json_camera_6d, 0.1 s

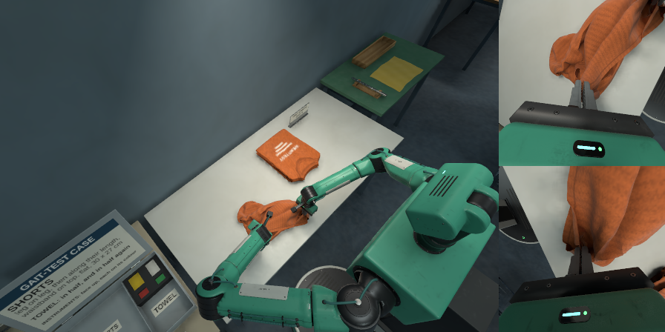R 308 260 1490, 5 57 82, -68 -59 45, 2. L 50 308 1333, 1 8 100, 78 62 -6, 4. Base. Camera 2240, -4 -56 -82
{"right": {"position": [0.308, 0.260, 1.490], "rotation": [-0.736, 0.578, -0.352, -0.675, -0.588, 0.445], "gripper": 0.002}, "left": {"position": [0.050, 0.308, 1.333], "rotation": [0.622, -0.781, 0.055, 0.783, 0.620, -0.058], "gripper": 0.004}, "base": [0.000, 0.000, 0.000]}

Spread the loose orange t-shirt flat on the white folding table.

{"right": {"position": [0.301, 0.275, 1.494], "rotation": [-0.736, 0.577, -0.354, -0.675, -0.589, 0.443], "gripper": 0.000}, "left": {"position": [0.051, 0.308, 1.333], "rotation": [0.623, -0.781, 0.055, 0.782, 0.620, -0.060], "gripper": 0.000}, "base": [0.000, 0.000, 0.000]}
